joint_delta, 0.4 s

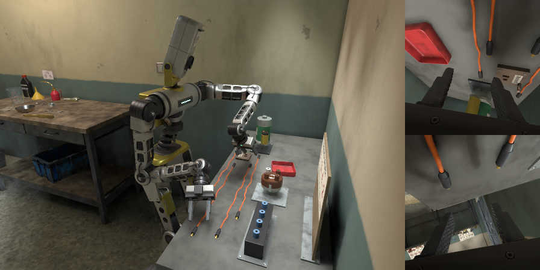R joints -4 5 -11 116 -48 -90 -105, 399 -331 74, 39 -72 -57, 91 38 14, 56. L joints 89 29 -116 117 67 -104 -3, 374 212 114, 18 59 -78, -98 11 -14, 56. Torso joints 454. Base. Camera 830 -971 717, -50 78 -37, 84 54 -1

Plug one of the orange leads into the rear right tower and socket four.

R555449505445462392485500 L462391427450640504658500 T497
